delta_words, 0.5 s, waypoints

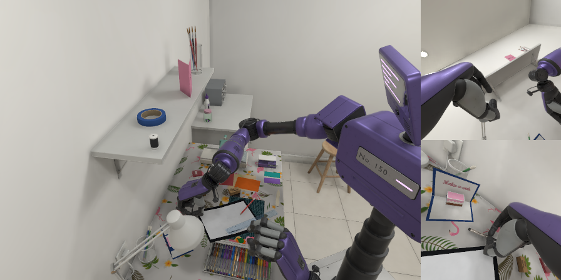R -115 1131 1014, 0 100 0, -98 0 18, 0, tips 29 66 195, 32 94 198, 11 76 116, -17 71 104, -38 71 94. L 133 858 665, -88 12 46, 3 98 -20, 12, tips 29 -55 196, 30 -110 198, 11 -76 130, -17 -71 116, -38 -69 104. Camera 1149, -1 54 84, 100 1 0

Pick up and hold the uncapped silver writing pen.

R right 20 up 71 tipaway 0 open 1t501504499i500498499m500502497r499503497l501500499 L right 0 open 1t500500500i501500500m500500500r500500500l501500501
